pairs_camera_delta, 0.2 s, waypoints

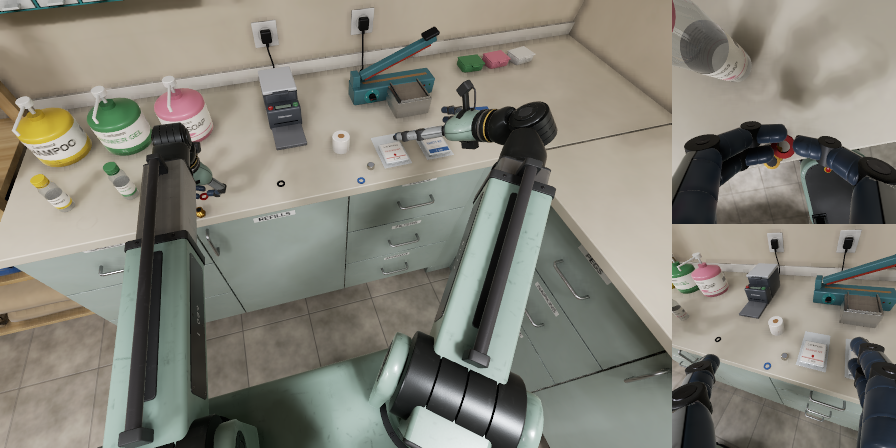R 201 -223 755, -50 -25 83, 82 -44 37, 126, tips 0 -75 146, 12 74 147, -12 74 147. L -354 -80 904, -9 37 92, 99 8 6, 10, tips 0 17 129, 12 -6 129, -12 -16 131. Camera 746, 0 -56 -83

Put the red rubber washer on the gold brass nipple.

R: position x=+0 y=+0 z=+0 | L: position x=-6 y=-3 z=+8 rotation rx=+0.1 ry=-0.2 rz=-0.1 grip=-10 thumb thumb_x=+0 thumb_y=-2 thumb_z=-1 index index_x=+0 index_y=-1 index_z=+0 middle middle_x=+0 middle_y=+3 middle_z=-2
